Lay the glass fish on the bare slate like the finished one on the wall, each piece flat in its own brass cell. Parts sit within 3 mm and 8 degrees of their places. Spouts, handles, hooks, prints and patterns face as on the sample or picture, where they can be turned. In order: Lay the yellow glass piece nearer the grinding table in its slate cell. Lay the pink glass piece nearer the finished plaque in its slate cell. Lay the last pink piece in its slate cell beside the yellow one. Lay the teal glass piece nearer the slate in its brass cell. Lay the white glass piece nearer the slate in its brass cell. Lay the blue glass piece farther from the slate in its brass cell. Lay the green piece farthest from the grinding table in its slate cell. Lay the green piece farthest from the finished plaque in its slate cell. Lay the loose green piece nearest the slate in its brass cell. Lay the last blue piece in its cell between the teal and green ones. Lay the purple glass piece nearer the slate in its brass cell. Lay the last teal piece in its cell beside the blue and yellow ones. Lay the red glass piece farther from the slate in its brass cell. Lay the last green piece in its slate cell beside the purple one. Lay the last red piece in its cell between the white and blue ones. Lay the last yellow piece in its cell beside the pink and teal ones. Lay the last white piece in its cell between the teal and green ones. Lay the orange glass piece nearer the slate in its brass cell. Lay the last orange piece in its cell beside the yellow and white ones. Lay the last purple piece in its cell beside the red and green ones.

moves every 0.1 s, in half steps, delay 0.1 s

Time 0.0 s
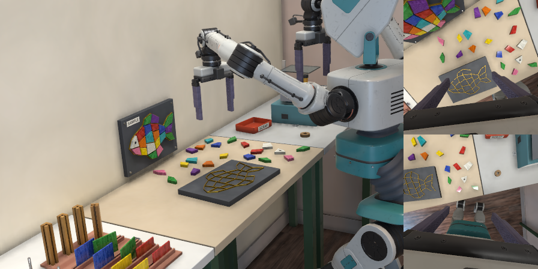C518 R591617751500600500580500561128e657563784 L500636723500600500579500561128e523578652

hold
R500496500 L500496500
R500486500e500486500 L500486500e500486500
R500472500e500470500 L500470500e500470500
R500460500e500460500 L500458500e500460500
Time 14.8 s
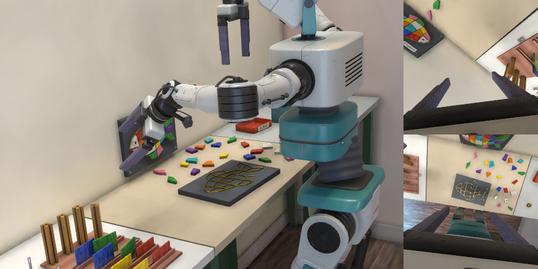C518 R519584693500600500551500586128e568530749 L427625645430550551477553418128e510582545

L510406620495570579500
L536410619495570579500
L561424614495570577500
L579430606495568577500
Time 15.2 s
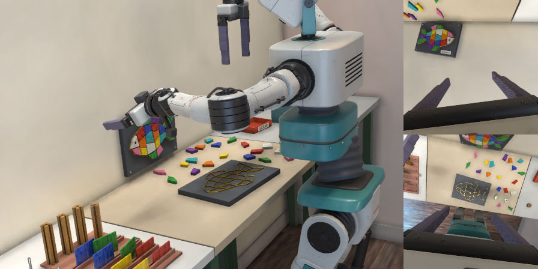C518 R519584693500600500551500586128e568530749 L432608668444519581423523441128e504588548

L591444594494566573500
L598464583494566569500
L603490569490566568500
L601516553485562564500
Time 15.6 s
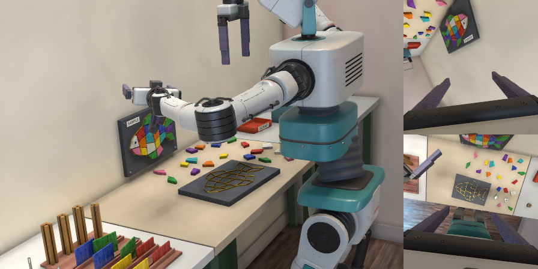C518 R519584693500600500551500586128e568530749 L452598687485503599405472486128e495595555

L593540538479558561500e458514541
L581560521475556559500e460506541
L563576507472554556500
L546586495470550552500
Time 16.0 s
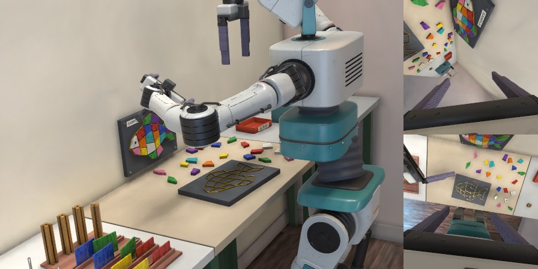C518 R519584693500600500551500586128e568530749 L473611694527525593437432537128e487598564

L526590485466544550500
L509590475463540549500
L492586467463536545500
L480578462462532541500e476502539
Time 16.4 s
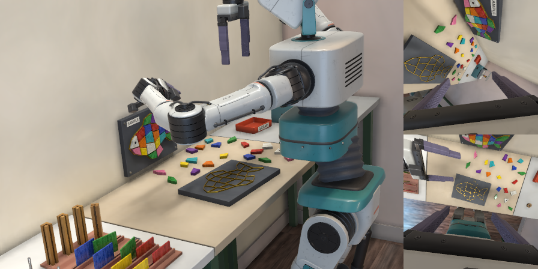C518 R519584693500600500551500586128e568530749 L476628690538555574475429566128e480597573

L467568459462528539500e477504543
L459558456462524537500
L453548455464520534500
L450538453465516530500
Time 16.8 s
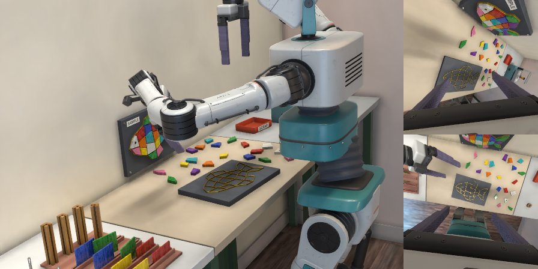C518 R519584693500600500551500586128e568530749 L467643680529585544511451586128e475597581

L451526455465512528500e486492532
L451516459469510526500e487494530
L453510463472508521500e489494527
L458504465474508519500e491494525
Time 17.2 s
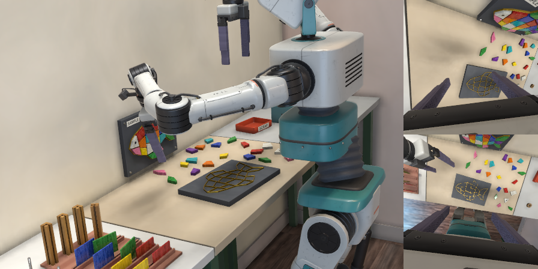C518 R519584693500600500551500586128e568530749 L456647671514597521526476594128e473595587

L464500468476506517500e493496523
L469496473480504514500
L473496477483502512500
L478496482487502510500
